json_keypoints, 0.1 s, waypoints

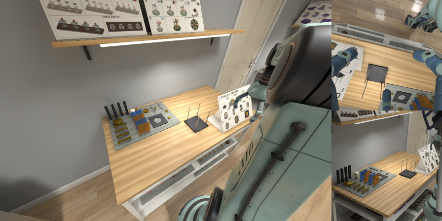R 197 -394 366, 0 0 -100, 27 96 0, 104, tips 0 -64 147, 50 29 147, -50 29 147. Base. Head -30 40. Camera 43 167 715, 67 -39 -64, -50 -86 0
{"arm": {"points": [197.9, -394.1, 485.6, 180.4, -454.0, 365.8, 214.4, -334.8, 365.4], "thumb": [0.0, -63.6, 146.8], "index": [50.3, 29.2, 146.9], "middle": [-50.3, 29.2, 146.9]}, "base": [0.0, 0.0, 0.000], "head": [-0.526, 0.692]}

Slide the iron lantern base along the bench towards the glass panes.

{"arm": {"points": [238.8, -388.2, 463.5, 222.8, -435.9, 343.8, 255.5, -341.9, 343.3], "thumb": [0.0, -53.4, 146.7], "index": [37.3, 21.3, 146.8], "middle": [-37.3, 21.3, 146.8]}, "base": [-0.4, 0.3, 0.000], "head": [-0.541, 0.677]}
